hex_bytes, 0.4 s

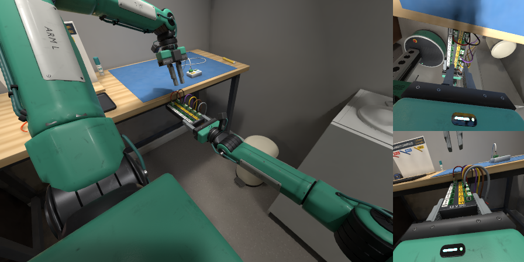R -17 407 537, -65 -1 76, 76 1 65, 70. L -73 278 623, 23 93 -27, 76 0 65, 21. Camera 1211, 0 66 75, 100 0 0

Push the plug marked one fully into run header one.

85A7F984980080080074A6F98848C8800800800CF8
